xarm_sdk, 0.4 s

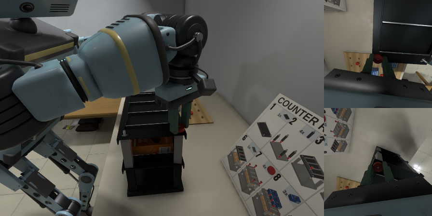R 616 -232 1062, 0 1 -100, -73 -68 -1, 27. L 575 8 1062, 0 0 -100, -100 -1 0, 25. Base. Camera 602 -588 1307, -7 87 -48, 100 7 -2
right.set_servo_cartesian([615.9, -232.2, 1062.0, -179.6, 0.3, -46.8])
right.set_gripper_position(206)
left.set_servo_cartesian([574.8, 7.8, 1062.3, -179.8, 0.3, -89.4])
left.set_gripper_position(193)
base.move(0.0, 0.0, 0.0)

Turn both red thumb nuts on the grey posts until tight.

right.set_servo_cartesian([615.9, -232.3, 1062.0, -179.5, 0.3, -52.4])
right.set_gripper_position(0)
left.set_servo_cartesian([574.6, 7.7, 1062.4, -179.8, 0.2, -95.0])
left.set_gripper_position(0)
